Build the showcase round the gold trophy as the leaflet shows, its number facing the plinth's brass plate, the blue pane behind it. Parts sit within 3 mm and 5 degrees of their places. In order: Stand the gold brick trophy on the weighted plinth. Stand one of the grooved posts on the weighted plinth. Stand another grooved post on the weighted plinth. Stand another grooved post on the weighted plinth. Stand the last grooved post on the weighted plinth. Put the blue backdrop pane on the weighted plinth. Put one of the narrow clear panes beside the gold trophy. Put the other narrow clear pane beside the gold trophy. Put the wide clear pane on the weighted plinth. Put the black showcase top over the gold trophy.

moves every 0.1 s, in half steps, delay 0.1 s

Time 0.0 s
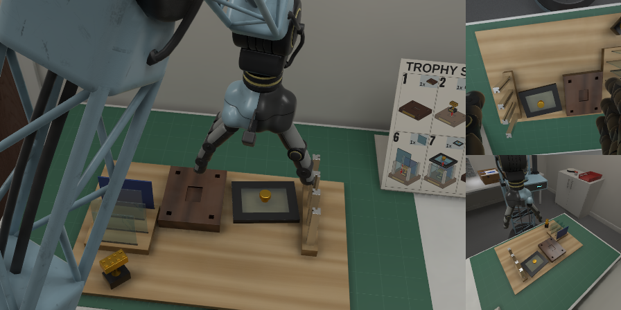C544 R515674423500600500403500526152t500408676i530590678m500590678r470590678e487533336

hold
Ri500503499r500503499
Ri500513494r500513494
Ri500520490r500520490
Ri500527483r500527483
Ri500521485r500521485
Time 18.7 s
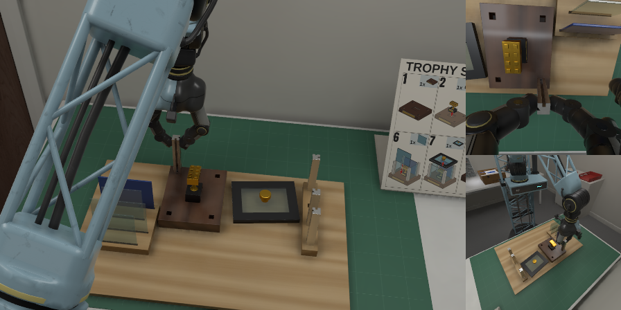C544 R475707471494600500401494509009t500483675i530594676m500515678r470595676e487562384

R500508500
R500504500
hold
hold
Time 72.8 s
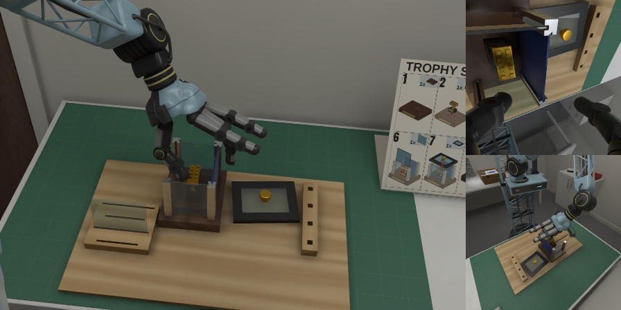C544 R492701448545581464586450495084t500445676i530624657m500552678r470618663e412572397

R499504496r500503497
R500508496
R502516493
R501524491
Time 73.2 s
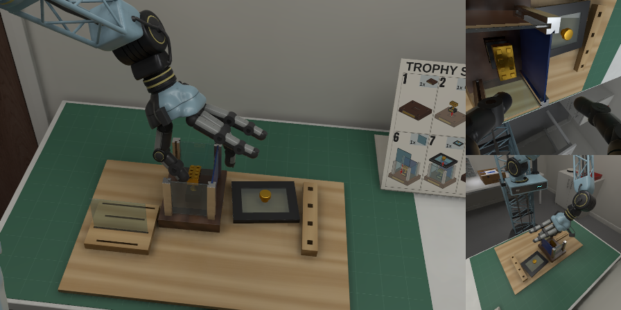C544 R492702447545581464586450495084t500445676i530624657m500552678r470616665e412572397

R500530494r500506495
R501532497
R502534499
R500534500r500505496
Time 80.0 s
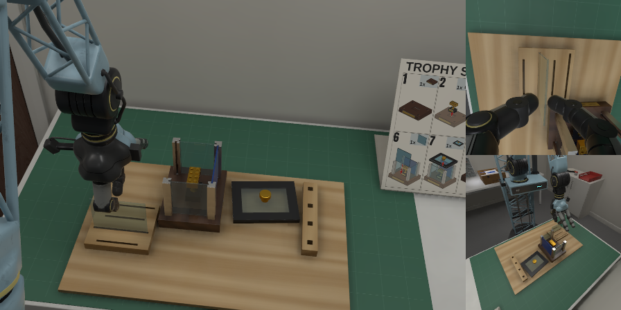C544 R449707430501599511510489599011t500481676i530623659m500516678r470625657e443538365

R502516510
R501528508
R501532504t500502500i500502498m500498500
R501524497t500505500m500495500
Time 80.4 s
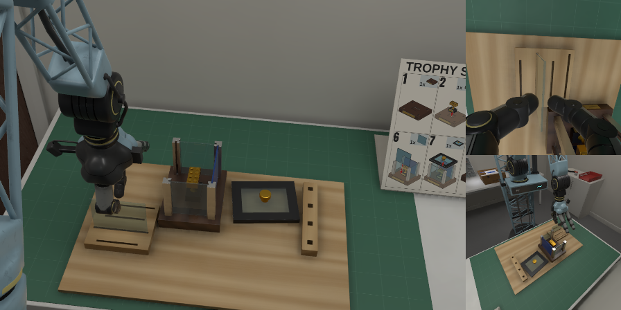C544 R449711432501599511510489599011t500481676i530623659m500516678r470625657e443540368

R500512496t500505500m500495500
R500502494t500505500m500494500
R499500492t500505500m500494500
Rt500505500
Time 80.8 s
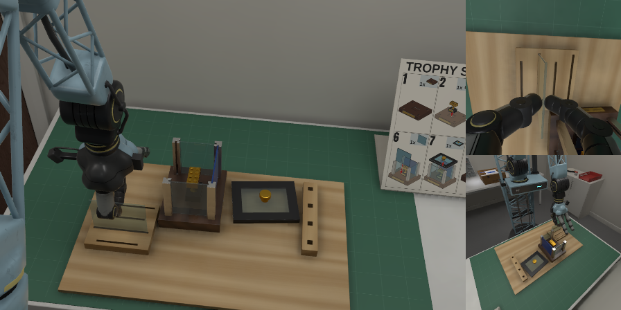C544 R449713431501599511510489599001t500486676i530622659m500511679r470625657e443541371

Rt500510495i500501499m500484492r500497503
Rt500520489i500497502m500469481r500493506
Rt500528483i500494505m500457470r500493506
Rt500527484i500493506m500459471r500492506
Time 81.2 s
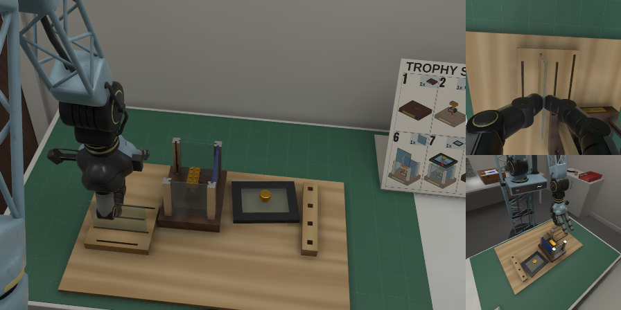C544 R449713431501599511510489599000t500489675i530618663m500508678r470620661e443541371

Ri500494504m500458472r500492506
R500496500t500527485i500495503r500492506
R500486500i500495503r500492505
R500470500i500493504r500492505
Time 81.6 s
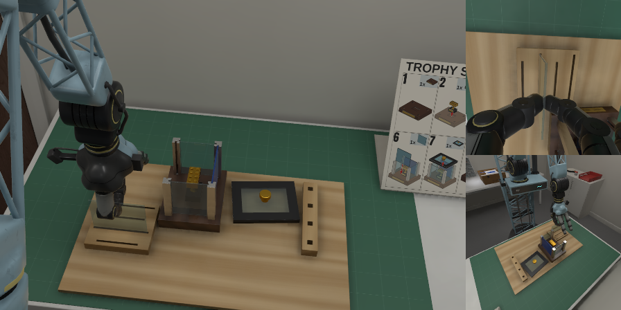C544 R449713431501599511510489599000t500489675i530610669m500508678r470611668e443541370

R499446498i500492505r500492505
R500422500i500493504r500492504
R503408501500496500500
R508404505498488501500
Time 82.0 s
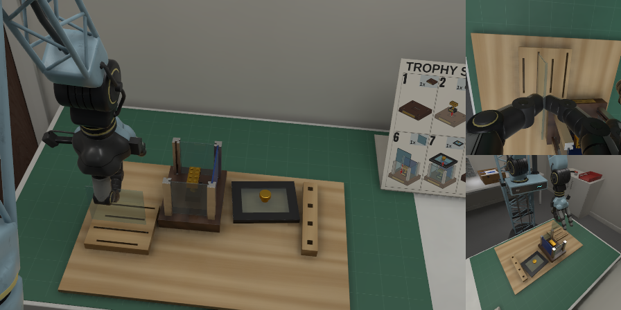C544 R449700431501599511510488599000t500489675i530601674m500508678r470601674e443536362

R520404520498466501500i500497501r500495502
R533408532498444501500
R543430540500432500500i500497501
R545452541500428500500i500496501
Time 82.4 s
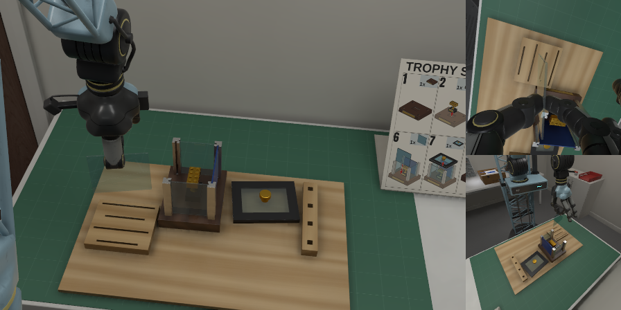C544 R454681435498599511481489598000t500489675i530598675m500508678r470596676e447529348

R543470541500426500500
R543484541498424501500
R546496543500424500500
R547500546500422500500
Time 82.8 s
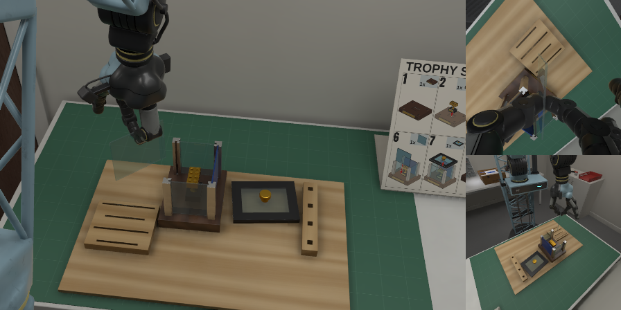C544 R462676444492599508434489574000t500489675i530594676m500508678r470595676e455531350

R549500546500418500500
R547506545500420500500
R543514540500428500500
R530520529501448502500
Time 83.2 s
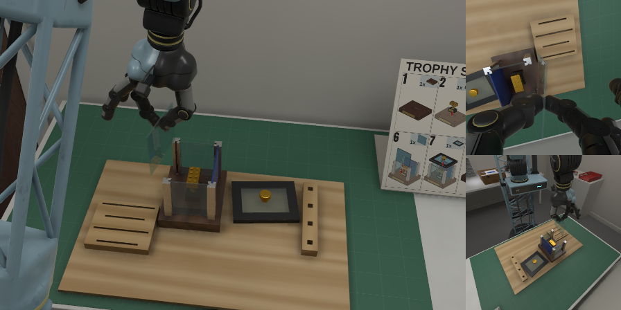C544 R472676453489599502404489527000t500489675i530594676m500508678r470595676e466537359

R515522516500472500500
R505518507502490499500
hold
hold
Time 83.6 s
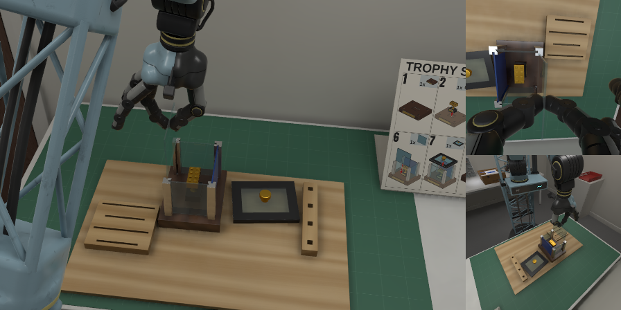C544 R475680456489599500401489508000t500489675i530594676m500508678r470595676e472541365

R501498497
hold
hold
R500500500
R498504501
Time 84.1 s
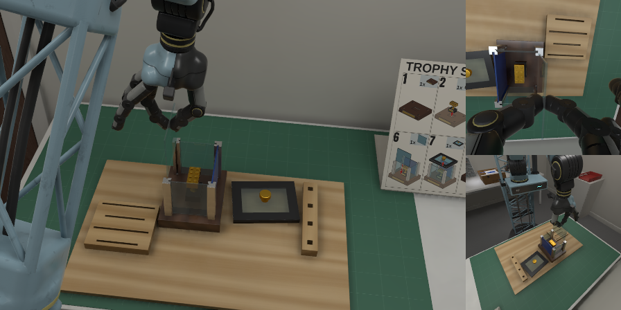C544 R475680456489599500401489509000t500489675i530594676m500508678r470595676e472541364

R496508501
R498512501
R501512502
R500512500
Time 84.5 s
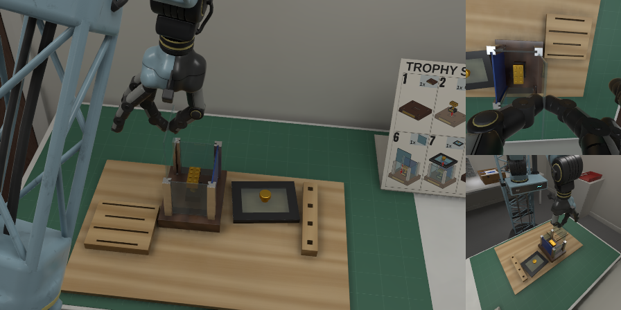C544 R474682456489599500401489509000t500489675i530594676m500508678r470595676e472542365

R500510500
R500510500
R500506500
hold
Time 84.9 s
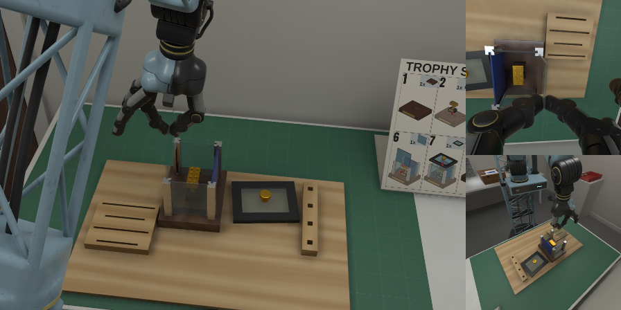C544 R474684456489599500401489509000t500489675i530594676m500508678r470595676e473543366

hold
R500500500
R500508500
R500520500
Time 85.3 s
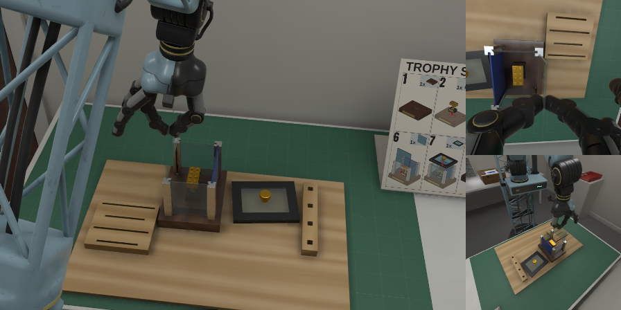C544 R474685456489599500401489509000t500489675i530594676m500508678r470595676e473543367

R500538500
R502552499
R502564499e506526534
R502568499
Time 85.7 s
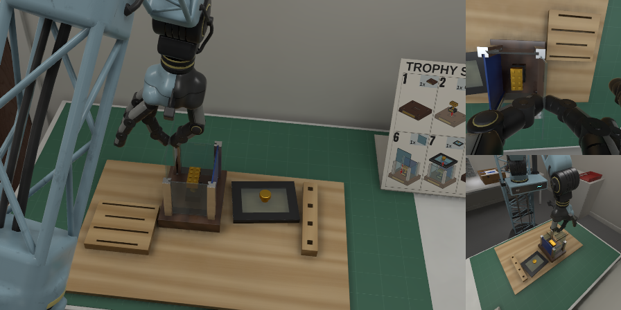C544 R474693456489599500401489509000t500489675i530594676m500508678r470595676e474545370

R500566500
R502556499
R502540499
R499522498
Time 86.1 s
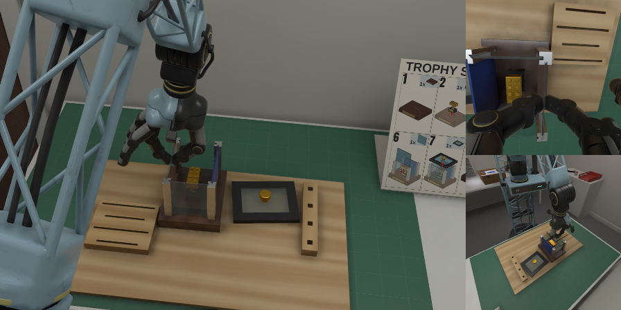C544 R475706456488599500401488509000t500489675i530594676m500508678r470595676e476551377

hold
R500502500
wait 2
R500502500t500520490m500466480
R500500500t500507497m500488495
Rt500499500m500500501
Rm500501500
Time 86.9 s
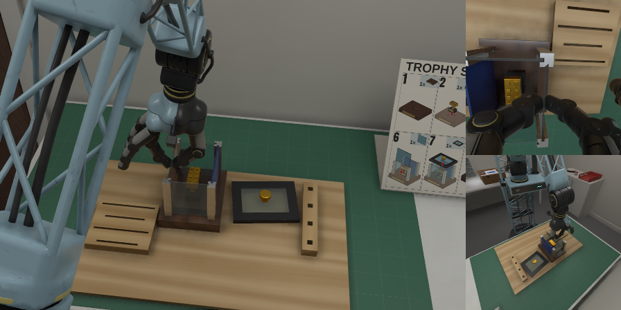C544 R474707456488599501401488509000t500488675i530594676m500510678r470595676e477553379

R500498500
R500492500t500499500m500500499
R500470500t500497500i500502499m500502499r500502499
R504450499500502500500t500498500i500504498m500500499r500504498
R516442498500516500500t500495499i500507497m500504499r500507497
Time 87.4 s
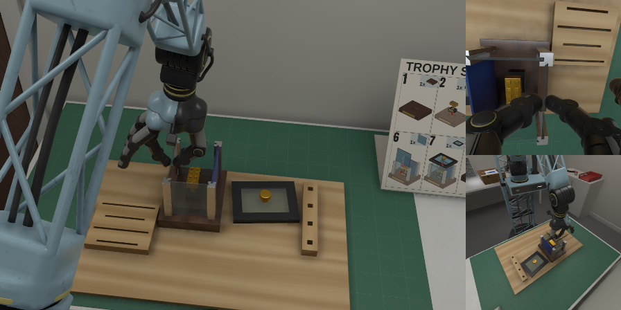C544 R474705456489599500401489509002t500486676i530594676m500512678r470595676e476551377

R533448498499536498500t500492500i500517491m500507500r500517491
R558468500499560498500t500489500i500519489m500510500r500519488
R574488498497578497500t500488501i500518488m500511501r500516489
R584502496497590497500t500489500i500512491m500510500r500512491
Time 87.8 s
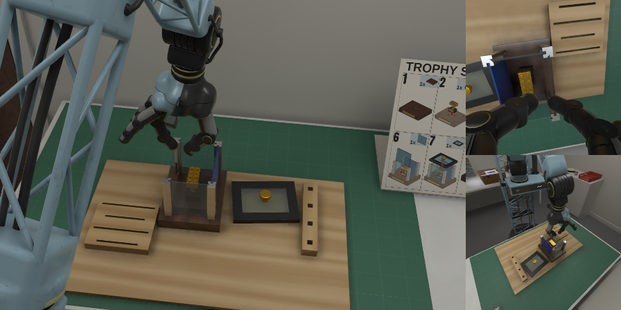C544 R481695456490599503406490532016t500479675i530610668m500518678r470611668e474546372

R589510499497594497500t500494500i500508494m500507500r500508494
R589526499497594497500t500497500i500505496r500505496e488518530
R589546499497594497500
R589566499496594495500
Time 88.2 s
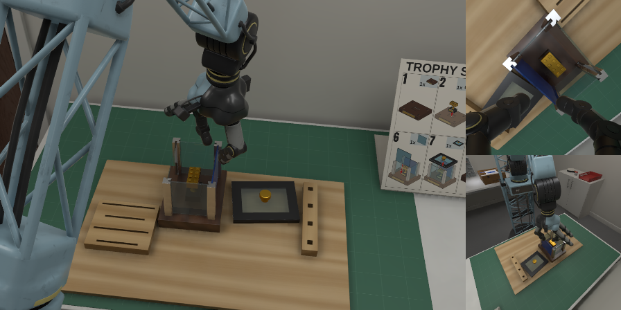C544 R499697456494600506445492583035t500470676i530624658m500528678r470624658e472548375

R588576497495592498500
R583582499497586499500i500501499
R572582499497576499500
R549572499497552499500
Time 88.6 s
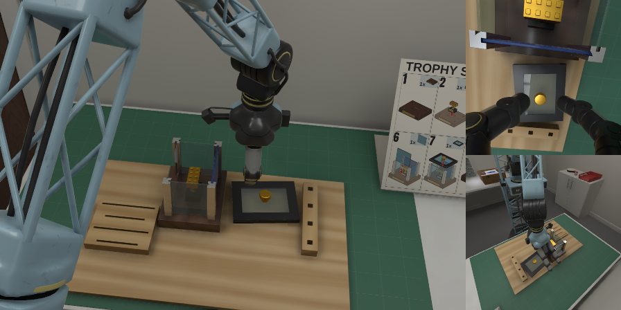C544 R517712456499600504508496600035t500470676i530624658m500528678r470624657e474559387

R527558498499528498500
R510536498501512497500i500502498
R504516499
hold
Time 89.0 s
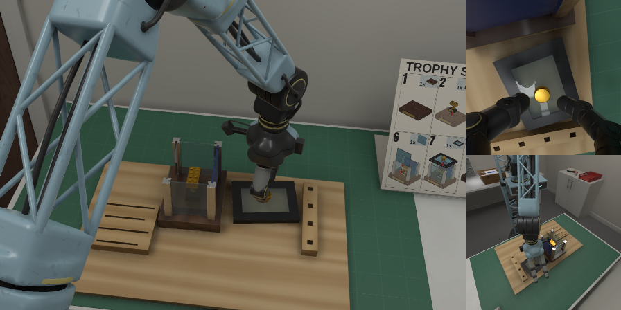C544 R524724456500600503534497594035t500470676i530623658m500528678r470624657e476568394

R498500501500498500500
hold
hold
R500500500
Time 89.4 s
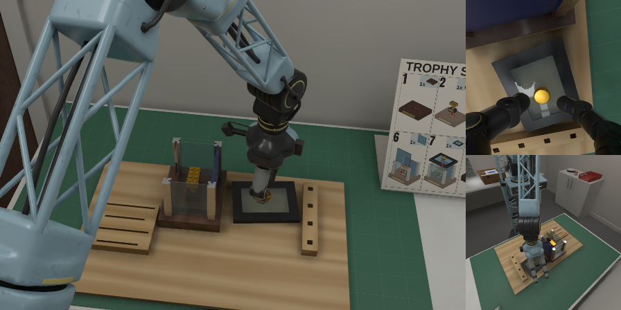C544 R524724456500600503534497594035t500470676i530623659m500528678r470624657e476568394

R501504497
R500508496
R500512496
R499512498
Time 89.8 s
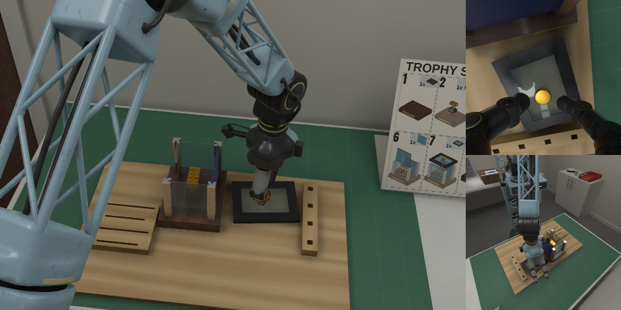C544 R524726456500600503534497594035t500470676i530623659m500528678r470624657e477568394

R500512500
R500512500
R500512500
R500512500
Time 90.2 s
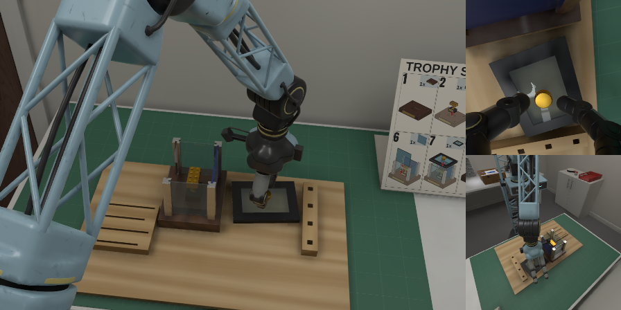C544 R524728456500600503534497594035t500470676i530623659m500528678r470624657e477570395

R500510500
R500506500
hold
hold
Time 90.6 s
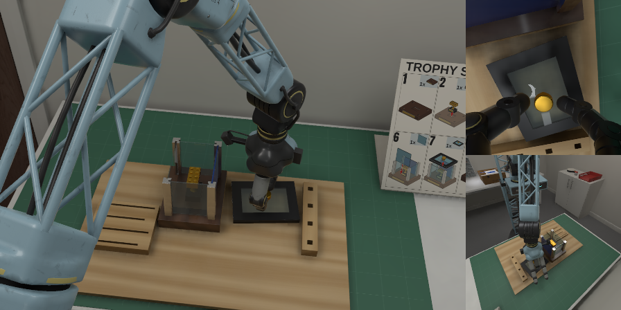C544 R524730456500600503534497594035t500470676i530623659m500528678r470624657e478571396

Rt500501500i500502498m500499500
Rt500504500m500495500
hold
Rt500504500m500495500
Rt500504500m500495500
Rt500504500m500495500
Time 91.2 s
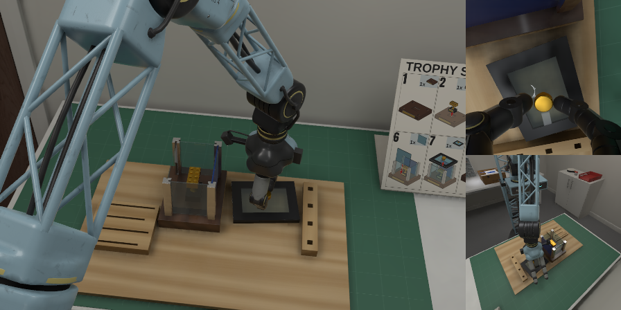C544 R524730456500600503534497594026t500474676i530622659m500523678r470624657e478571396

Rt500504500m500499500
Rt500503499m500494498
Rt500514495i500499500m500477491r500497502
Rt500524489i500496503m500462480r500494505
R500498500t500528487i500493505m500458476r500491507
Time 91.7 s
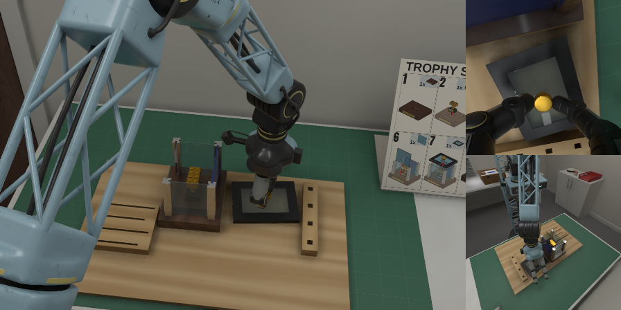C544 R524730456500600503534497594020t500477675i530621660m500520678r470623658e478571396

R500488500t500529486i500494504m500458476r500493505
R500472500i500496503r500495503
R500446500t500528487r500499501
R499422498i500501499r500501499
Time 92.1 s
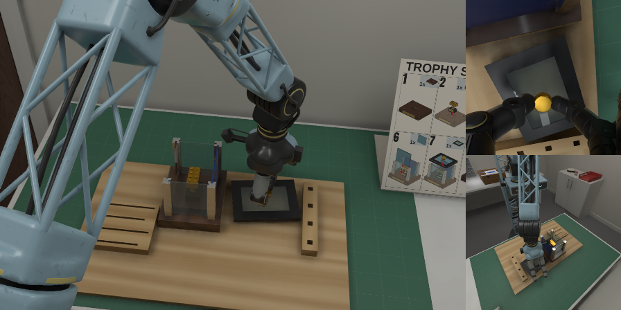C544 R524728456500600503534497594018t500478675i530607671m500519677r470607671e477570395

R499408498e470452466
R499404498
R496404501
R496404500498494501500
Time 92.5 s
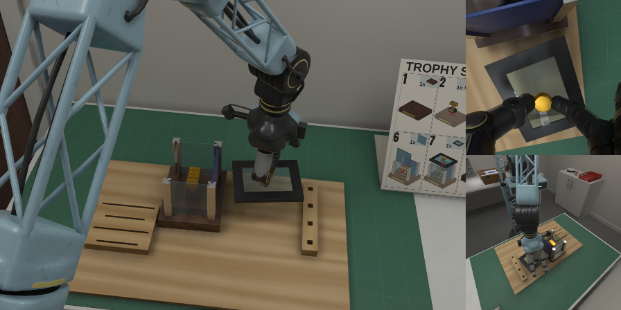C544 R524710456501600503534497594018t500478675i530604673m500519677r470603673e472560388

R478416500498476501500
R458434501500454500500
R436460500500432500500
R423482499498416501500
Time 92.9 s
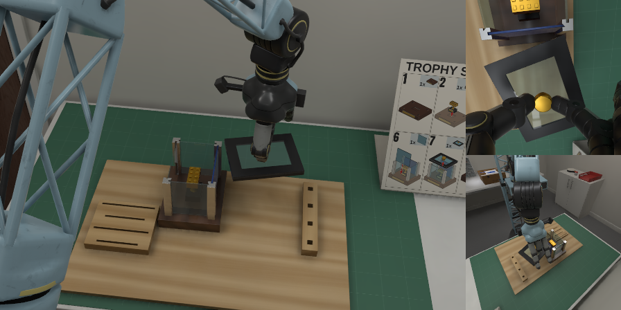C544 R520693456500600503518497598018t500478675i530603673m500519677r470603674e469551379

R415496502498408501500
R412500503500406500500
R413498501500406500500
R415500500498408501500e496488489
